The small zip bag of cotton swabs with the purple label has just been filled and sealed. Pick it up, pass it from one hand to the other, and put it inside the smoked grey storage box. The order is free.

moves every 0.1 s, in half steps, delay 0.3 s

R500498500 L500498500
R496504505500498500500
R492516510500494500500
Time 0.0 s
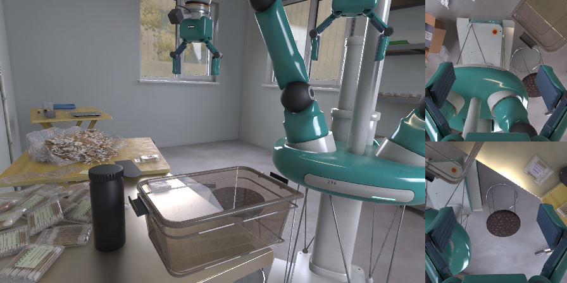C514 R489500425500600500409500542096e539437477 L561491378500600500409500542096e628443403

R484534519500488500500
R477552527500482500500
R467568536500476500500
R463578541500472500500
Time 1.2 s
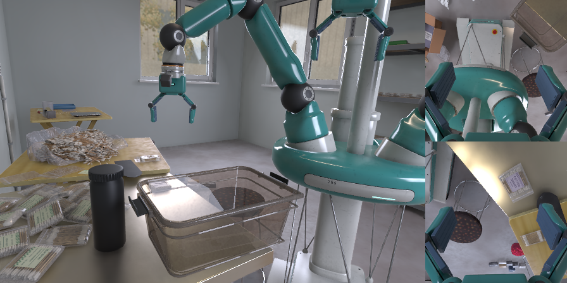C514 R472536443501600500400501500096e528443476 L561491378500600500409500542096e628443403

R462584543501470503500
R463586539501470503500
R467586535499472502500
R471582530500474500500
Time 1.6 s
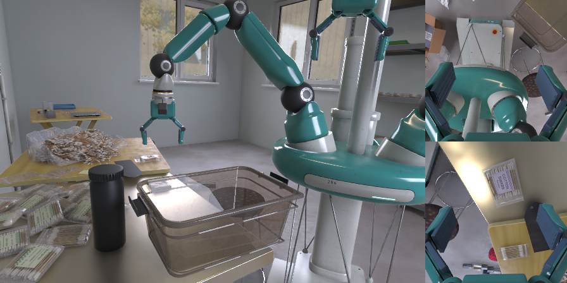C514 R464555452501600500402501479096e517451475 L561491378500600500409500542096e628443403

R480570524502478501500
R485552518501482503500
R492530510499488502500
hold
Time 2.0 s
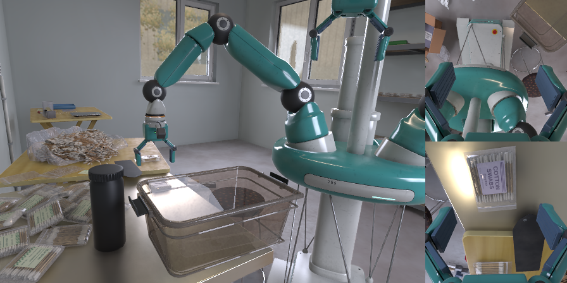C514 R457573460501600500409501459096e507463476 L561491378500600500409500542096e628443403

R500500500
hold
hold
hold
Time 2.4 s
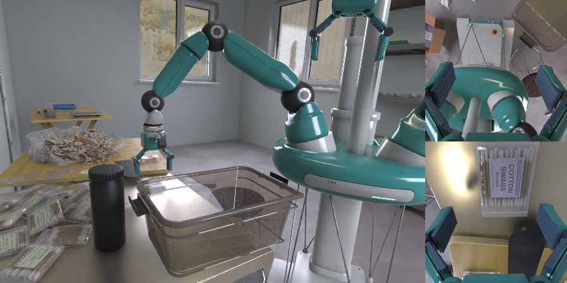C514 R456579461500600500412500453096e503468476 L561491378500600500409500542096e628443403

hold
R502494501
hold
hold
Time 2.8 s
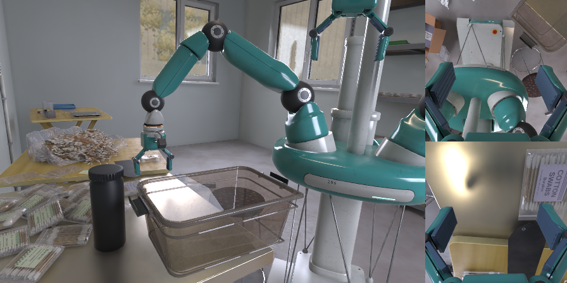C514 R456579461500600500412500453096e503468476 L561491378500600500409500542096e628443403

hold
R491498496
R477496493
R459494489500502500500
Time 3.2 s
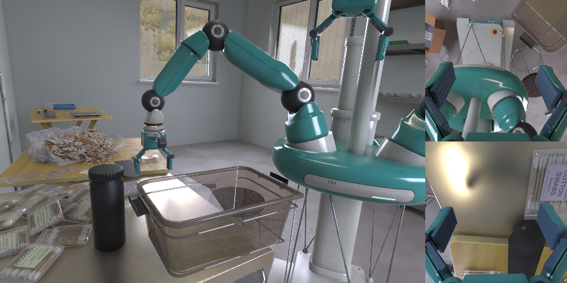C514 R456579461500600500412500453096e503468476 L561491378500600500409500542096e628443403

R446492483
R437492480
R436492482500502500500
R447492486
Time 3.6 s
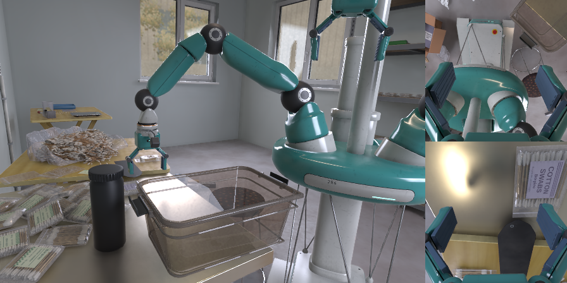C514 R450578459500600500411500454096e501471475 L561491378500600500409500542096e628443403

R462492487
R479494492
hold
hold
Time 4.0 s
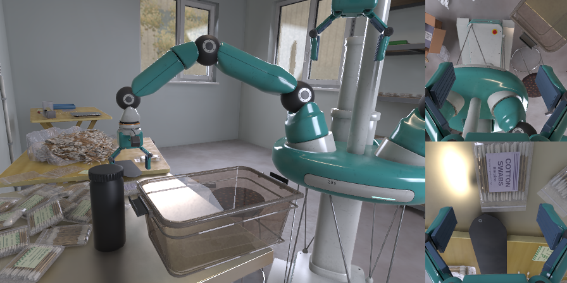C514 R439577456501600500411501455096e497480471 L561491378500600500409500542096e628443403

hold
R503506499499500502487
R505514493
R509524488
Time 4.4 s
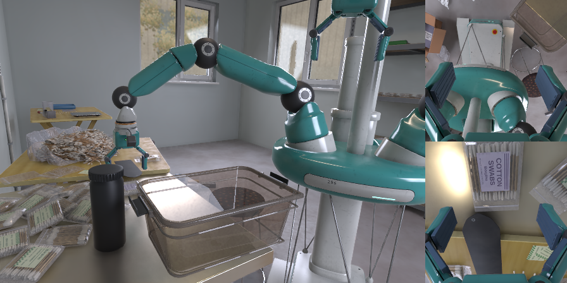C514 R436577455500600500411500455096e496482470 L561491378500600500409500542096e628443403

R510530487
R508532490
R504530495
R503524499
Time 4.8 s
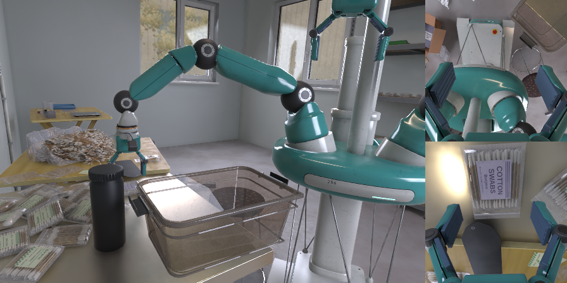C514 R437581453500600500411500454083e496483470 L561491378500600500409500542096e628443403

R502518501500500500477
R500510500
R499504502
R499500502
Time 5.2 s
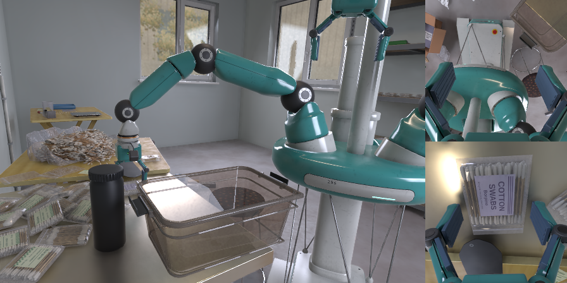C514 R438587452500600500411500455083e494486469 L561491378500600500409500542096e628443403

hold
hold
L499498502
hold
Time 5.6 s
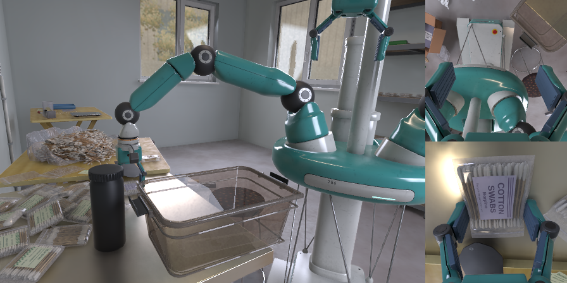C514 R438588452500600500411500455066e494488469 L561491378500600500409500542096e628443403

hold
hold
R502500494 L496502500500500504500
R504498489 L492506503503502510500
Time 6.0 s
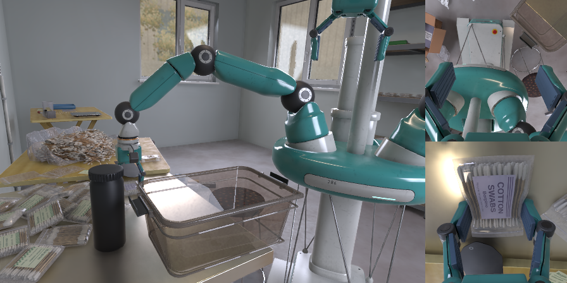C514 R438588452500600500411500455060e494488468 L561491378500600500409500542096e628443403

R508488484 L485512505506502517500
R512476481 L481518505508504523500
R519462479500502496500 L477522508511506528500
R526450478497504490500 L475524510513506533500
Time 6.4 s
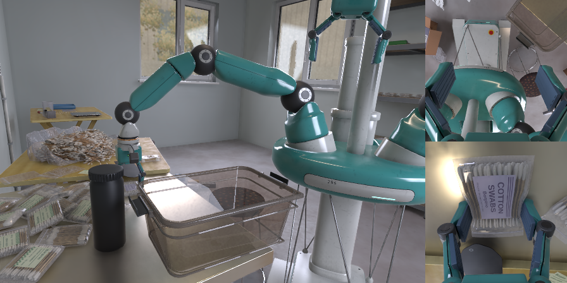C514 R439588451500600500411500454060e494487468 L560492379495600501410495543096e629443403

R534444479496508481500 L471524508512504535500
R545440477497510475500 L473524509512504535500
R552440475494512470500 L472524511512506535500
R555442474493514467500 L472524511512506535500
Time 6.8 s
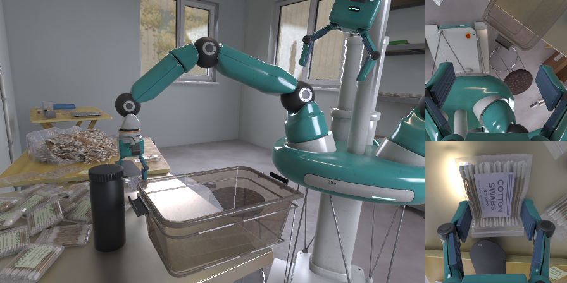C514 R442581447503600499410502456060e496482467 L555497380478597509414476545096e635441401

R555444474494516466500 L472524511512504535500
R558446473494514466500 L473524509513504533500
R561448470494514466500 L473524509513506533500
R561450466494514466500 L473524509510506534500
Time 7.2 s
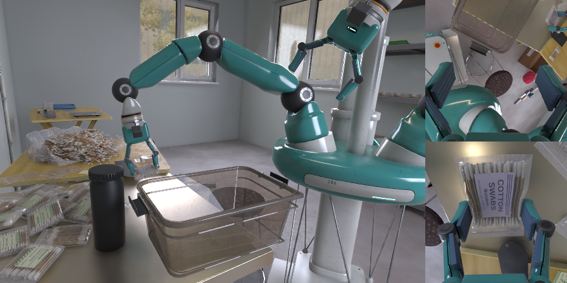C514 R454568441525597494409522465060e498477466 L548504382452586520426449544096e641440399

R561456464494514466500 L473524509510504534500
R564462463494514466500 L475524510513504533500
R566464461494514466500 L475524510513506533500
R565462459494514466500 L473524509512506535500
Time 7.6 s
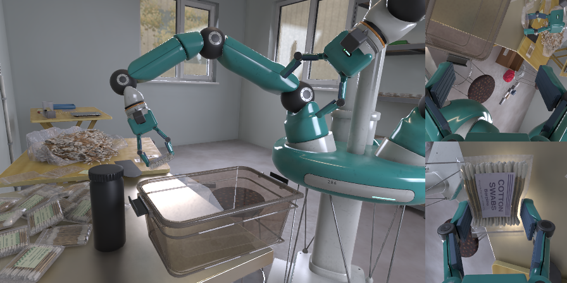C514 R466557434547587486414542473060e500475465 L542509384434570529443429541096e642441395

R565462461494514466500 L473522509512506535500
R565462461494514466500 L473522509512504535500
R563462460494514466500 L473522509512504535500
R563462460494514466500 L473522509510504534500
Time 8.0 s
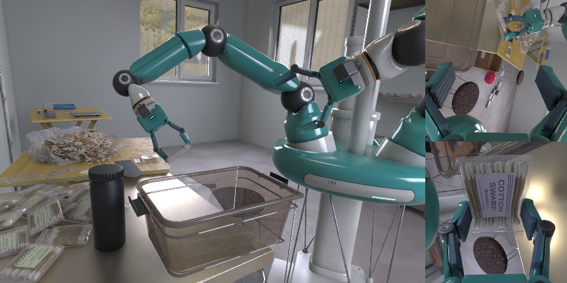C514 R480550425565573477424561479060e501474464 L537515386421549537463414535096e638446390

R563462460494514466500 L474520507510504534500
R563462460494514466500 L476520508512506535500
R563462460496514466500 L476522508512506535500
R563462460495514468500 L476524508512504535500
